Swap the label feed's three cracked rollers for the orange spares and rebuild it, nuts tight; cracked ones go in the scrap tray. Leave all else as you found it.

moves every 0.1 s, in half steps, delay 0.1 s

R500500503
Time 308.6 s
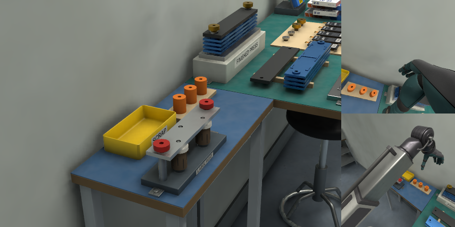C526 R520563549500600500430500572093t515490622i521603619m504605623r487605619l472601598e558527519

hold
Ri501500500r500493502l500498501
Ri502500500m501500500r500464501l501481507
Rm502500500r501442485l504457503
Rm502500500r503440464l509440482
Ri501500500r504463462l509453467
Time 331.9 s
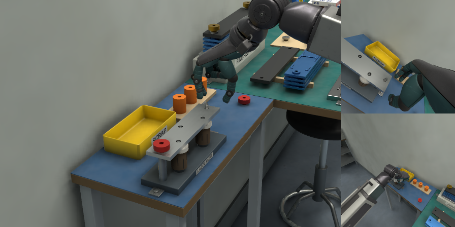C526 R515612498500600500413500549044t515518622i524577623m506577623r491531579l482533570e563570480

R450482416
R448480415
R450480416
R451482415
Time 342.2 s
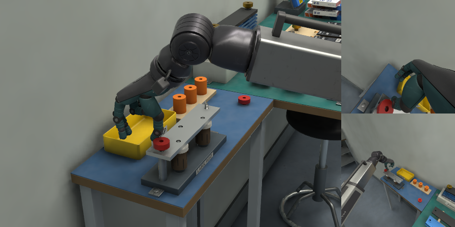C526 R479614462500600500412500548042t509519621i524577623m506577623r491532578l481532570e530570450

Rt509500501
Rt508498501
Rt507497501
R503502495t505496501
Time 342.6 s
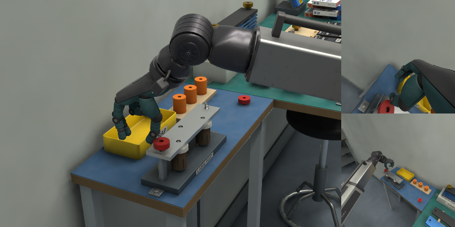C526 R479614462500600500412500548040t516522621i524577623m506577623r491532578l481532570e529570450

R504502478t504495501
R508502464t503493501
R523502466t502490502
R538500480t500489502
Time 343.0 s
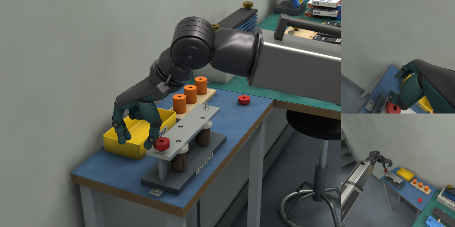C526 R481614456500600500412500548040t521522621i524577623m506577623r491532578l481532570e531570444

R542500502t497490501
R537500523t495494500
R520500538t495498500
R500498543t496501500
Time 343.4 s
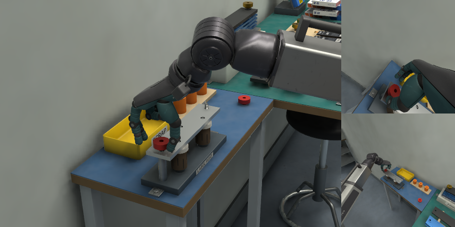C526 R488614459500600500412500548051t517511623i524577623m506577623r491532578l481532570e539570447

R478498536t497504499
R465500521t498505499
R460500501t500506499
R464500481t503506499
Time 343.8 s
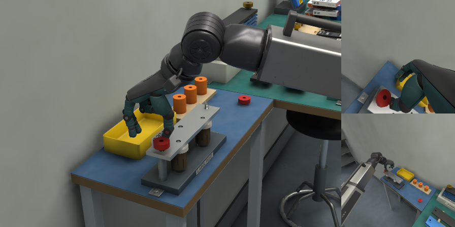C526 R482614464500600500412500548047t509514622i524577623m506577623r491532578l481532570e532570451

R481500463
R500500457t508502500
R523502466t507496501
R538502480t504493502
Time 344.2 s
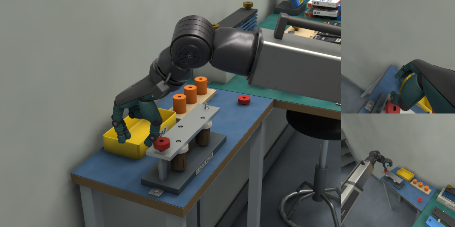C526 R481613456500600500412500548037t518525620i524577623m506577623r491532578l481532570e531570445

R544502501t500492502
R537500523t497493501
R522500539t495497500
R502502544t494501500
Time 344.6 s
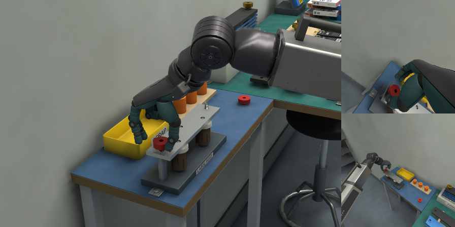C526 R488613459500600500412500548049t519513622i524577623m506577623r491532578l481532570e539570447

R478502536t495504500
R463500522t498505499
R460500501
R467500481t502503500
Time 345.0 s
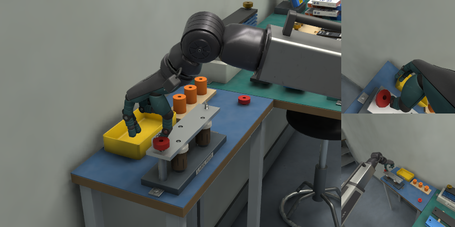C526 R482613464500600500412500548044t510518621i524577623m506577623r491532578l481532570e532570451

R482500465t504501500
R502502460t505498501
R525502467t505494501
R538502480t503492502
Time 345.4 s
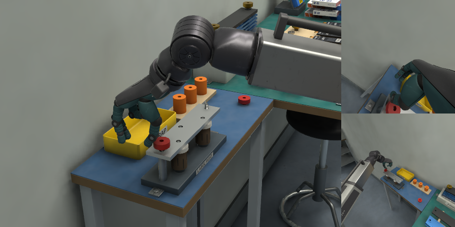C526 R481613456500600500412500548037t518525621i524577623m506577623r491532578l481532570e531570445

R544502504t499491501
R542500517t496493501
R534500508t495497500
R524500497t495500500
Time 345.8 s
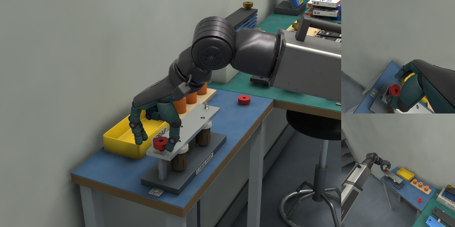C526 R489614456500600500413499548047t517515622i524577623m506577623r491532578l481532570e540570445

Rt498503500
hold
hold
hold
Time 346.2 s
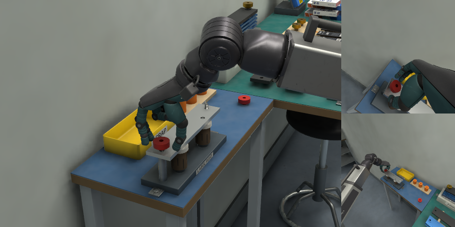C526 R491614456500600500412500548045t515517622i524577623m506577623r491532578l481532570e541570444

Rt500502500i500498500m500497500
Rt500506500i500494500m500494500
Rt500509500i500491500
Rt500507500m500495500
Rt500505499m500495500
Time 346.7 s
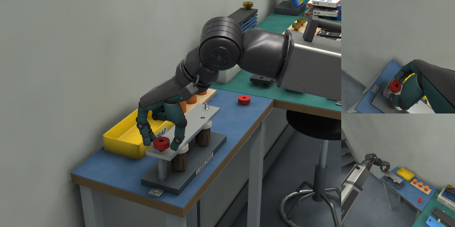C526 R491614456500600500412500548032t515524622i524570623m506571623r491532578l481532570e541570444

Rt500502499i499500500m500499500
Rt502516495i499493499m500493497r500499497l501500498
Rt503526490i498487497m500488495r500499496l502499496
R500498503500496500500t503530487i498484496m500485494r500499496
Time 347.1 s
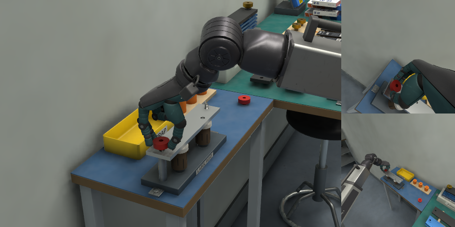C526 R491614456500600500412500548024t515528621i524568623m506567622r491531577l482532569e541570444

R500496503500482500500t503530487i498483496r500499496l502500496
R500496503500470500500t504531486i498482495m499485494r500499496l502500496
R500494503500464500500r500499496l501499496
R500490503499468501500t504528488i497484496m500487495r500499496l501499496
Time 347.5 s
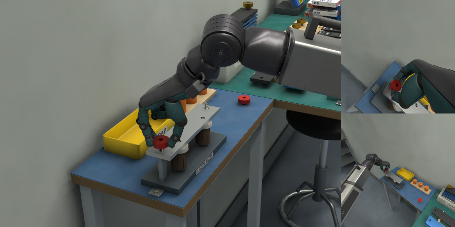C526 R491613456500600501406500533022t514529621i525567623m505566622r492530573l484531563e542569448

R500482503497482500500t503524491i497488497m501489496r500499496l500499496
R503476506499496499500t503520493i497490497m500492497r500499496
R509472516t503516495i498491498m500493498r500499496l500500498
R518474532500504500500t502513496i499493498m500495498r500500496
